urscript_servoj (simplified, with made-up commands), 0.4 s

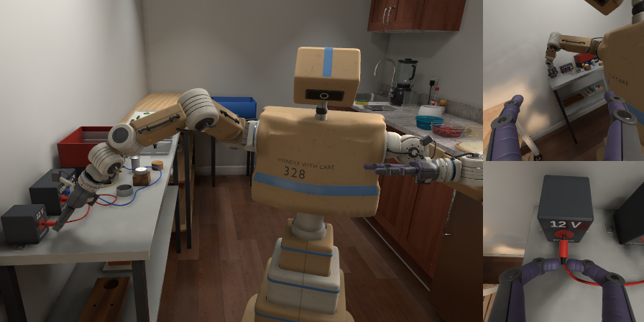R joints 124 3 125 81 19 19 -33, 478 -654 37, 20 -57 -80, -94 -34 0, 8, tips 0 -12 130, 0 12 131. L joints 15 65 19 144 -37 37 172, 258 151 215, 7 -99 -7, -96 -5 -27, 126, tips 0 75 146, 0 -74 147. Torso joints 379. Base. Camera 1151 4 525, -92 -22 -34, -24 97 3
right: servoj([2.1581, 0.0593, 2.1880, 1.4106, 0.3323, 0.3375, -0.5803])
right: rq_move(240)
right: set_thumb([0.000, -0.012, 0.130])
right: set_index([0.000, 0.012, 0.131])
left: servoj([0.2608, 1.1426, 0.3391, 2.5087, -0.6463, 0.6464, 2.9969])
left: rq_move(0)
left: set_thumb([0.000, 0.075, 0.146])
left: set_index([0.000, -0.074, 0.147])
set_torso([0.379])
set_base([0.000, 0.000, 0.0000])

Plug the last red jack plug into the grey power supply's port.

right: servoj([2.1397, 0.0997, 2.1856, 1.3455, 0.3380, 0.3611, -0.5804])
right: rq_move(255)
right: set_thumb([0.000, -0.013, 0.130])
right: set_index([0.000, 0.004, 0.131])
left: servoj([0.2663, 1.1441, 0.3313, 2.5073, -0.6453, 0.6443, 2.9962])
set_base([0.000, 0.000, 0.0001])
